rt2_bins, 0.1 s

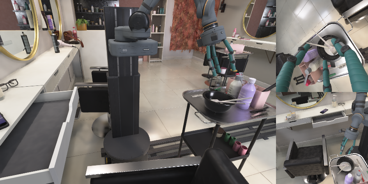R 467 393 1046, 40 23 -89, 13 -97 -19, 79. Camera 1013 -172 1261, -86 23 -45, 25 97 1

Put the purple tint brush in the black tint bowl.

1 128 128 128 128 128 128 98
